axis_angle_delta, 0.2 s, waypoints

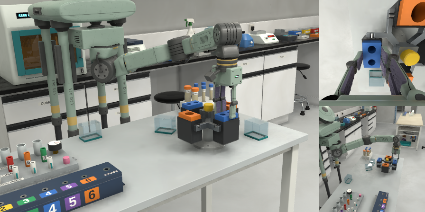R 861 101 943, 0 0 -100, -100 -1 0, 40. Base. Camera 1644 -695 1302, -79 54 -29, 57 82 -4

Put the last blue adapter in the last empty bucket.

position: 0.0 0.0 -0.4; rotation: -0.33 -0.70 -0.63 0.1; gripper: 2.8
base: 0.0 0.0 0.0
